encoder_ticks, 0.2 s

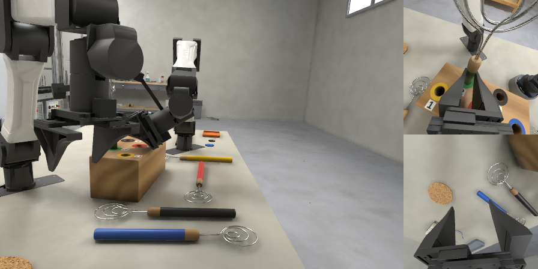R joints 2 19 77 84 93 -3, 375 -302 146, 1 -5 -100, -8 100 -5, 75. L joints 48 24 96 44 31 108, 217 -123 161, -53 -68 -50, -78 62 -2, 19. Camera 835 -511 298, -63 75 -20, 76 65 5
2067,2264,2920,3001,3105,2012,75,2592,2318,3135,2549,2405,3277,19

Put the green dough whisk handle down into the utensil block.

2067,2264,2920,3001,3105,2012,75,2591,2318,3139,2543,2400,3279,9
